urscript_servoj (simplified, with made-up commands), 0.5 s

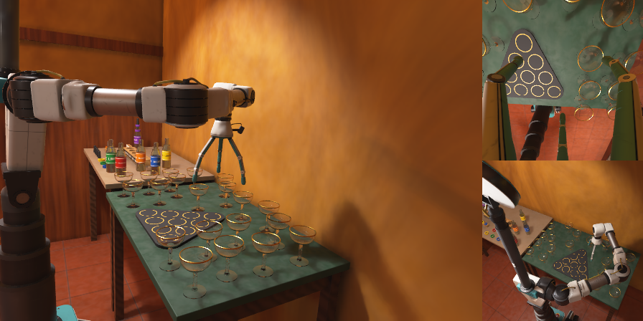R joints 96 51 -88 86 -88 95 -22, 575 -253 239, -1 1 -100, -55 -84 0, 175, tips 0 -96 200, 83 48 200, -83 48 200. Torso joints 322. Base. Camera -62 -1162 534, 62 76 -20, 78 -62 7
servoj([1.6767, 0.8916, -1.5323, 1.5025, -1.5422, 1.6527, -0.3788])
rq_move(0)
set_thumb([0.000, -0.096, 0.200])
set_index([0.083, 0.048, 0.200])
set_middle([-0.083, 0.048, 0.200])
set_torso([0.322])
set_base([0.000, 0.000, 0.0000])

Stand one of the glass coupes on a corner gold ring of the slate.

servoj([1.6790, 0.8761, -1.5338, 1.4950, -1.5438, 1.6571, -0.3712])
set_base([0.018, 0.016, 0.0663])
